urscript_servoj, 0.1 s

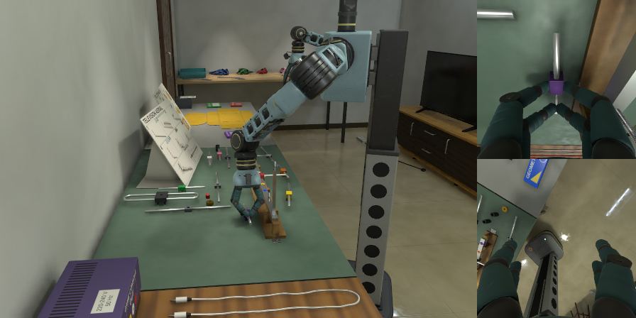R joints 125 110 -107 133 -87 109 -31, 292 -408 311, 0 0 -100, -57 -82 0, 112, tips 19 -66 131, 19 66 131, -19 66 131, -19 -66 131. L joints 80 90 -125 112 -119 61 -120, 275 470 32, -11 22 -97, -91 -42 0, 14, tips 18 15 130, 19 -16 130, -19 -6 127, -19 6 127. Torso joints 745. Base. Camera -39 1504 579, 30 -90 -33, -95 -31 -1
servoj([2.1758, 1.9210, -1.8596, 2.3161, -1.5232, 1.9085, -0.5357]) # right
rq_move(0) # right
set_thumb([0.019, -0.066, 0.131]) # right
set_index([0.019, 0.066, 0.131]) # right
set_middle([-0.019, 0.066, 0.131]) # right
set_ring([-0.019, -0.066, 0.131]) # right
servoj([1.4002, 1.5655, -2.1872, 1.9511, -2.0856, 1.0628, -2.0940]) # left
rq_move(223) # left
set_thumb([0.018, 0.015, 0.130]) # left
set_index([0.019, -0.016, 0.130]) # left
set_middle([-0.019, -0.006, 0.127]) # left
set_ring([-0.019, 0.006, 0.127]) # left
set_torso([0.745])
set_base([0.000, 0.000, 0.0000])

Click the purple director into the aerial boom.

servoj([1.4040, 1.5728, -2.1832, 1.9586, -2.0851, 1.0711, -2.0974]) # left
rq_move(255) # left
set_thumb([0.018, 0.000, 0.124]) # left
set_index([0.019, 0.007, 0.119]) # left
set_middle([-0.019, 0.006, 0.121]) # left
set_ring([-0.019, -0.006, 0.121]) # left
